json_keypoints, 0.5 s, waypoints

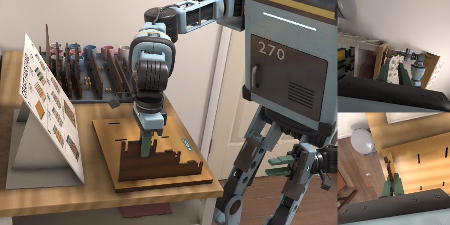R 604 -76 107, 0 0 -100, -48 -88 0, 6. L 308 139 51, 90 -43 1, -1 1 100, 24. Base. Camera 1312 583 724, -68 -57 -46, -68 72 12
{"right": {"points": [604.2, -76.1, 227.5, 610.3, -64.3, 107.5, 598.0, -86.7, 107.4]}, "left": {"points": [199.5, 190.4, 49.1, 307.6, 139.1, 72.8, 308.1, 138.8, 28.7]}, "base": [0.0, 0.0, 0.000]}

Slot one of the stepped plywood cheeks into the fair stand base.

{"right": {"points": [603.0, -75.4, 226.2, 613.9, -56.8, 106.2, 593.5, -94.0, 106.1]}, "left": {"points": [199.6, 189.5, 48.7, 307.7, 138.2, 72.3, 308.3, 137.9, 28.2]}, "base": [-0.4, -0.2, 0.000]}
